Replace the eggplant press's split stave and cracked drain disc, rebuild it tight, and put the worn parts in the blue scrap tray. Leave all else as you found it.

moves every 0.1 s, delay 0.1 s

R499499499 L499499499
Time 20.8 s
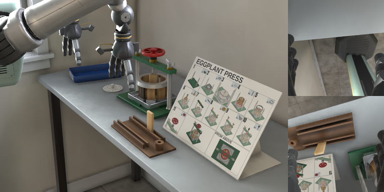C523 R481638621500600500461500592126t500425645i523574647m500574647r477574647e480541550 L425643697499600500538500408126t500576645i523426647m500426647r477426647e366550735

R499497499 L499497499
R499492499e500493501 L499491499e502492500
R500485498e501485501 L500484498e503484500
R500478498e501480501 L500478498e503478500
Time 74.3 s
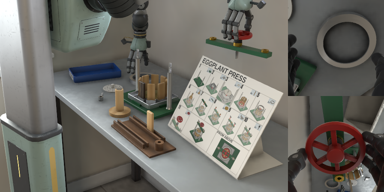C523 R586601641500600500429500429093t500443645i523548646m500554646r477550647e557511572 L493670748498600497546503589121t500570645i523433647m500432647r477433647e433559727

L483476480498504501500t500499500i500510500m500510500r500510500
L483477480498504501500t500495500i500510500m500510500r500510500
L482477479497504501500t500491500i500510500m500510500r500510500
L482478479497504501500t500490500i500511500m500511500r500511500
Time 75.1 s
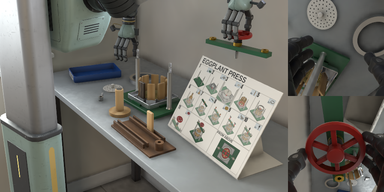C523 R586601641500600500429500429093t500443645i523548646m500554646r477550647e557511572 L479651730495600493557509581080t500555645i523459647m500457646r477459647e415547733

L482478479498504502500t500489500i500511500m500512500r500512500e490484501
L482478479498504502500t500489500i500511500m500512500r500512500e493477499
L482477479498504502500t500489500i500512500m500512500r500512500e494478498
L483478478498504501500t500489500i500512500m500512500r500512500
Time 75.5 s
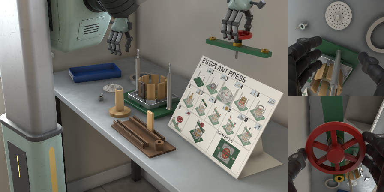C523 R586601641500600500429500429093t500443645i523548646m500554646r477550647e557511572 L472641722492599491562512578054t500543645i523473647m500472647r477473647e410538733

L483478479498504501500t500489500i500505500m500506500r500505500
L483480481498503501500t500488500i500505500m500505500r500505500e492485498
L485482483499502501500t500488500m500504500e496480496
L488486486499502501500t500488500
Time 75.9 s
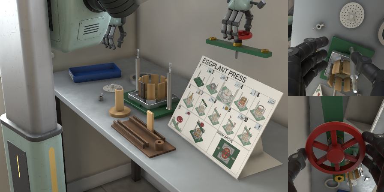C523 R586601641500600500429500429093t500443645i523548646m500554646r477550647e557511572 L465633713491599489565514575033t500530645i523480647m500480647r477480647e405531732

L491490489t500499500i500502500m500501500r500502500
L495494495t500494498i500504499m500504499r500504499
Lt500498500i500500499m500501500r500500499
Lt500495500i500499500r500499500
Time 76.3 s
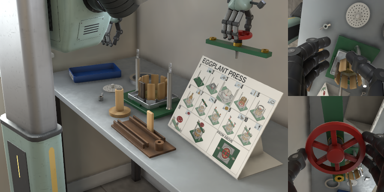C523 R586601641500600500429500429093t500443645i523548646m500554646r477550647e557511573 L463630711490599489566515574024t500524644i523483646m500483646r477483646e403530732

hold
Lt500497499i500501500m500501500r500501500
Lt500499500i500499500m500499500r500499500 B499496495
Lt500499500 B496485481
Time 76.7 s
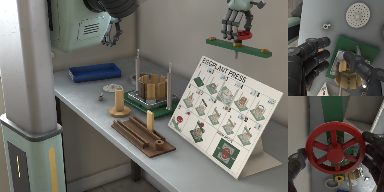C523 R586601640500600500429500429093t500443645i523548646m500554646r477550647e557511571 L464630711490599488566516573021t500521644i523482646m500483646r477482646e404530732

Li500499500r500499500 B493472464
B489461450
B488457445
B489460449
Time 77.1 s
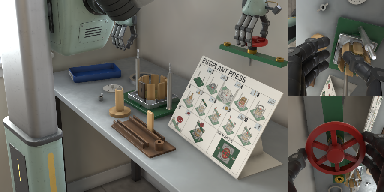C523 R597601611500600500422500438093t500443645i523548647m500554646r477550647e560511550 L483631695489599489574516565021t500521644i523481646m500481646r477481646e422530724

B492470462
B495485480
hold
hold
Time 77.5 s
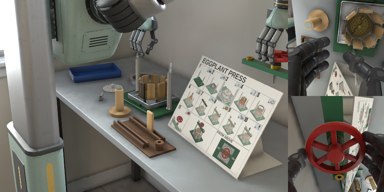C523 R604601580499600501416500446093t500443645i523548647m500554646r477550647e560511523 L499630676487599492580515558021t500520644i523481646m500481646r477481646e443530712

hold
hold
hold
hold
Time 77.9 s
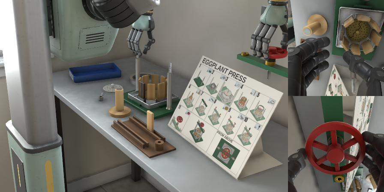C523 R602601586500600500416500446093t500443645i523548647m500554646r477550647e560511524 L497631680488599490580516558021t500520644i523481646m500481646r477481646e443530712

hold
L496500502
hold
R497495502
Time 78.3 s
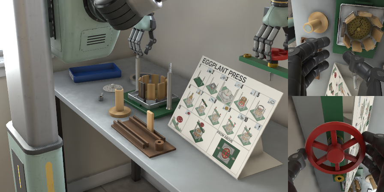C523 R603601584500600500416500446093t500443645i523548647m500554646r477550647e560511524 L497630678487599491580516558021t500520644i523481646m500481646r477481646e443530712

hold
L499506498
L499518498
L498532500
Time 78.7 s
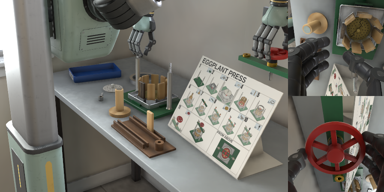C523 R603601584500600500416500446093t500443645i523548647m500554646r477550647e560511524 L497633678487599491580516558021t500520644i523481646m500481646r477481646e443531712

L499542502
R498495501 L498542502
L498538501
L499527500e510513498
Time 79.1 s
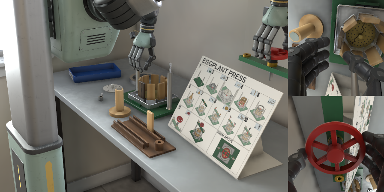C523 R603601584500600500416500446093t500443645i523548647m500554646r477550647e560511524 L498652679487599491580516558021t500520644i523481646m500481646r477481646e449542713

L498517499
L498508499
hold
hold
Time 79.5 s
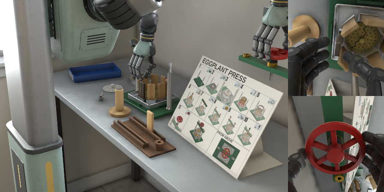C523 R603601584500600500416500446093t500443645i523548647m500554646r477550647e560511523 L497657679487599491580516558021t500520644i523481646m500481646r477481646e450544712

hold
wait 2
L499499499
hold
L499499499
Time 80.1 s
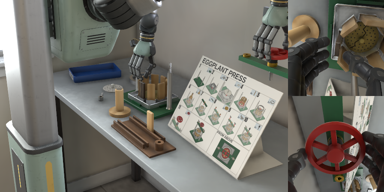C523 R603601584500600500416500446093t500443645i523548647m500554646r477550647e560511524 L498657679488599491580515558021t500520644i523481646m500481646r477481646e450544712

hold
hold
L498509499
L498518499500501500500
L498520499
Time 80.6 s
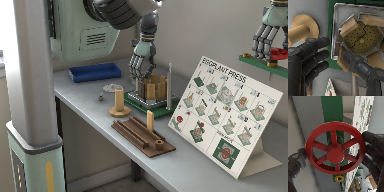C523 R603601584500600500416500446093t500443645i523548647m500554646r477550647e560511523 L498660678487599491580516558021t500520644i523481646m500481646r477481646e452547712

L499517499i500501500m500501500r500501500
L498513500t500496500i500504500m500505500r500504500
L498508500
Li500504500m500505500r500504500
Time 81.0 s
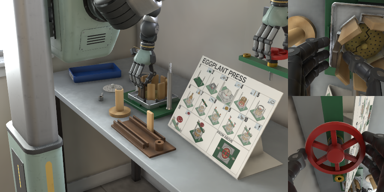C523 R603601584500600500416500446093t500443645i523548647m500554646r477550647e560511523 L497667678487599491580516557017t500519644i523483646m500484647r477483646e453550712

Lt500496500i500504500m500505500r500504500
Lt500496500i500504500m500505500r500504500
Li500505500m500505500r500504500
Lt500496500i500505500m500505500r500505500
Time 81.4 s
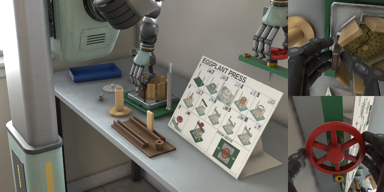C523 R603601584500600500416500446093t500443645i523548647m500554646r477550647e560511523 L498667678487599491580516557009t500515644i523487646m500489647r477487646e453550712

L498500500t500501500i500505500m500500499r500505500
Li500505500m500500499r500505500
Li500504500r500505500
L498498500t500496499i500500499m500503500r500500499
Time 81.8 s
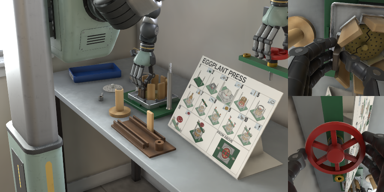C523 R603601584500600500416500446093t500443645i523548647m500554646r477550647e560511523 L497667678487599491580516558008t500515645i523493647m500490647r477492647e453551712

L498493500t500493498i500500499m500504499r500500499
L499487499t500494498r500499499
L499484499m500504499r500501500
L498484499t500495498m500505498r500502499
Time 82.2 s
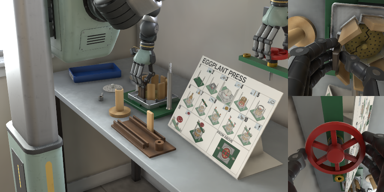C523 R603601584500600500416500446093t500443645i523548647m500554646r477550647e560511524 L498664678487599491580515558005t500513644i523494646m500490647r477492646e452548712

L498482500
L498481500i500501500m500506498
L498487500
hold
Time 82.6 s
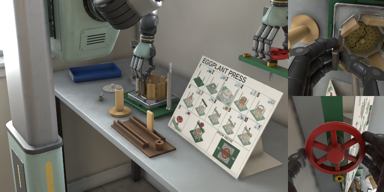C523 R603601584500600500416500446093t500443645i523548647m500554646r477550647e560511523 L497657678487599491580515558005t500513644i523494646m500490647r477493646e450545712

hold
hold
hold
L484499497500494500500e491499503
L469498496500486500500e474499509
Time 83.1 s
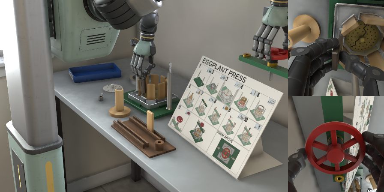C523 R603601584500600500416500446093t500443645i523548647m500554646r477550647e560511524 L498656678487599491580516558005t500513644i523495646m500490647r477493646e450545712

L457498504500478499500
L451497516500472499500
L452497526499469500500
L457497533499467500500e430513502
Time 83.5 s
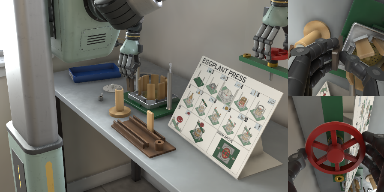C523 R603601584500600500416500446093t500443645i523548647m500554646r477550647e560511523 L479655682492599487554515583005t500513644i523495646m500490647r477493646e423546718

L463497537500466500500
L467497538500466500500
L470497538500465500500t500494498m500507497
L472497536500466500500
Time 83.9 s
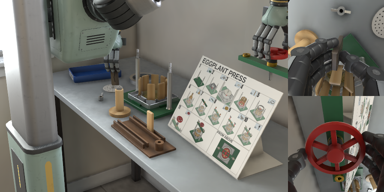C523 R603601584500600500416500446093t500443645i523548647m500554646r477550647e560511524 L465654696499599484513516598005t500513644i523495646m500490647r477493646e400550716

L472496535500466500500
L472497535500466501500
L473497535500467500500
L473497535500466500500
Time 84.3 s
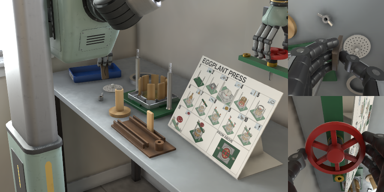C523 R602601584500600500416500446093t500443645i523548647m500554646r477550647e560511524 L452653714507599486456516589005t500513644i523495646m500490647r477493646e379555708

L472496534500466500500
L472497534500466500500m500508497r500501500
L472497536500466500500t500494498i500501499
L471497537500466500500t500493498
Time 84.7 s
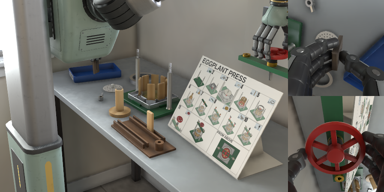C523 R603601584500600500416500446093t500443645i523548647m500554646r477550647e560511524 L441652730513599491418516555005t500513644i523495646m500490647r477493646e369556702

L470496539500466500500e491504492
L469496540500466501500m500509496e495505495
L469498541500466501500t500493497i500501500r500502499e499502498
L468501540500468500500m500510496r500503499e502499502
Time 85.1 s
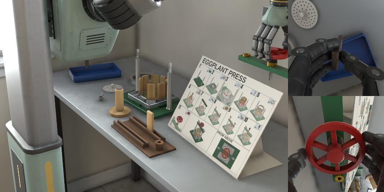C523 R602601584500600500416500446093t500443645i523548647m500554646r477550647e560511524 L428651748516599498401516507004t500512645i523496645m500490647r477493646e366558700

L472507535501473500500e505498504
L479514528501479500500e509499507
L488516516501487500500r500502500
L495513505501493500500
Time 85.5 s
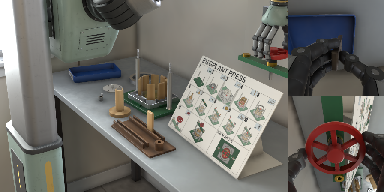C523 R602601584500600500416500446093t500443645i523548647m500554646r477550647e560511524 L418655762515599504405516473004t500512645i523497645m500490647r477494646e368558701

L498507500
hold
hold
hold
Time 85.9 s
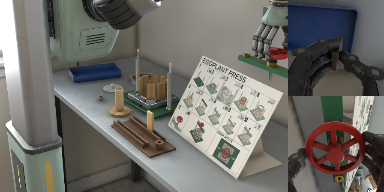C523 R603601584500600500416500446093t500443645i523548647m500554646r477550647e560511524 L416659763515599505407516467004t500512645i523497645m500490647r477494647e369558702

hold
hold
Ri500481498 L500499498
L501499497
hold
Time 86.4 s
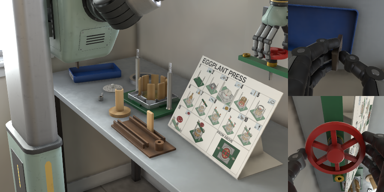C523 R602601584500600500416500446093t500443645i523548647m500554646r477550647e560511524 L417659763515599505407516467004t500512645i523497645m500490647r477494647e369558702

hold
hold
L497508498
L495519498
L496523498e511494510
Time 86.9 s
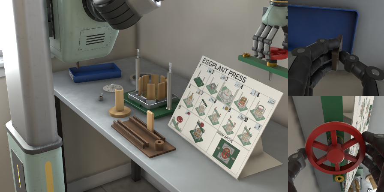C523 R602601584500600500416500446093t500443645i523548646m500554646r477550647e560511524 L416662763515599505407516467004t500512645i523497645m500490647r477494647e370558702

L498522498500500500500
L499518498
L501512499500500501500
L505505501498500506500
